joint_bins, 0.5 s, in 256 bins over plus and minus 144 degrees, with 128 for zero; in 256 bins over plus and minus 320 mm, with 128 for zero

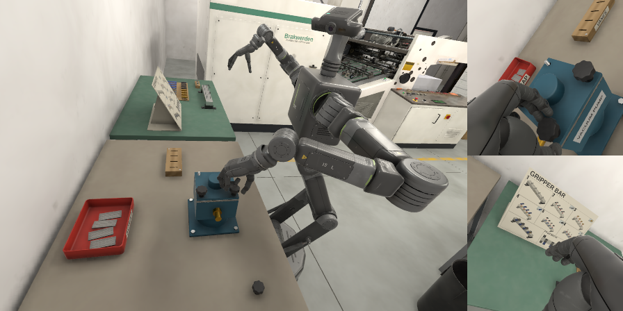R joints 131 91 -93 125 -89 91 -146, 330 -385 366, 0 0 -100, 100 0 0, 96, tips 15 -12 123, 21 106 124, 4 106 125, -13 107 122, -28 104 102. L joints 107 108 -106 127 82 -57 6, 319 415 181, 0 1 -100, -96 27 0, 36, tips 15 -21 124, 24 -72 125, 6 -72 125, -10 -40 66, -21 -39 59. Torso joints 389. Base. Camera 373 945 641, -5 -84 -54, -99 -2 13

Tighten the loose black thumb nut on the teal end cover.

128 128 128 128 128 128 128 255 128 128 128 128 128 128 128 128 128 128 128 128 128 128 128 128 118 125 137 102 104 191 98 128 128 128 128 128 128 128 128 128 128 128 128 128 128 128 129 128 128 128
